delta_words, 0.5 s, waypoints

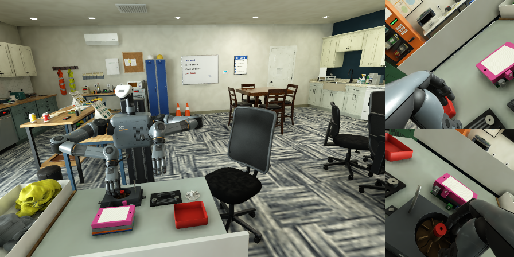R -438 632 982, 9 100 1, 15 -1 -99, 37, tips 16 20 123, 26 73 125, 6 73 124, -15 74 121. L -200 499 949, 0 100 -1, -14 1 99, 37, tips 17 -20 124, 26 -73 125, 6 -74 124, -15 -74 121. Base. Camera 1491, -1 28 96, 100 4 0

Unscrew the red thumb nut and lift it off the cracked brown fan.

R right 58 away 18 tipaway 0 close 1t500500500i500498500m500500500r500500500 L right 1 tipaway 0 close 1t500499500i500500500m500500500r500500500 B500500499
